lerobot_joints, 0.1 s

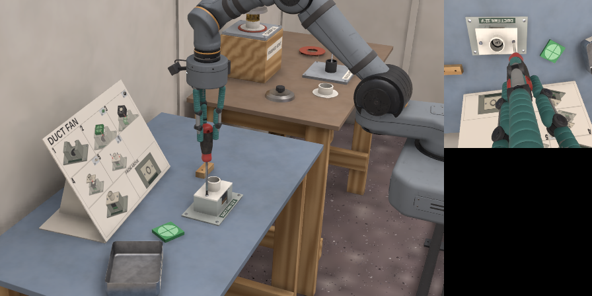R joints -8 11 40 82 -19 68 116, 643 -1 1059, 0 0 -100, -68 74 0, 31. Torso joints 874. Base. Camera 2 1384 1792, 35 -82 -45, -91 -40 2
{"j1.pos": -7.8, "j2.pos": 10.7, "j3.pos": 40.0, "j4.pos": 82.3, "j5.pos": -18.7, "j6.pos": 67.6, "j7.pos": 116.1, "grip.pos": 24, "t1.pos": 874.4, "forward.pos": 0.0, "left.pos": 0.0, "turn_left.pos": 0.0}

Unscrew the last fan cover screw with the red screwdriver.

{"j1.pos": -4.8, "j2.pos": 6.6, "j3.pos": 39.9, "j4.pos": 83.0, "j5.pos": -18.4, "j6.pos": 66.7, "j7.pos": 94.4, "grip.pos": 0, "t1.pos": 874.4, "forward.pos": 0.0, "left.pos": 0.0, "turn_left.pos": 0.0}
